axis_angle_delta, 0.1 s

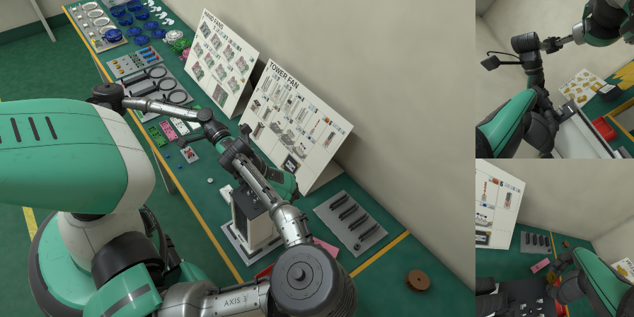R 425 -93 249, -1 0 -100, 82 -58 -1, 18, tips 14 29 124, 24 63 126, 6 60 124, -10 43 56, -22 41 51. L 378 0 239, 0 -71 -70, 2 70 -71, 0, tips 21 -44 80, 17 -51 125, 6 -43 75, -10 -40 66, -22 -39 60. Base. Camera 117 -419 985, 31 53 -79, 83 -55 -4

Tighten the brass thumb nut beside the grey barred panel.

right position: 0.2 -0.1 0.0; rotation: 0.02 0.00 1.00 21.7; gripper: 2.2; thumb: -0.1 -0.2 0.0; index: 0.0 0.1 0.0; middle: 0.0 0.3 0.0; ring: 0.0 0.0 0.0; little: 0.0 0.0 0.0
left position: 0.1 -0.1 -0.6; rotation: 0.94 0.29 0.19 0.4; thumb: 0.0 0.0 0.0; index: 0.0 0.1 -0.1; middle: 0.0 0.0 0.1; ring: 0.0 0.0 0.1; little: 0.0 0.0 0.0
base: 0.0 0.0 0.0
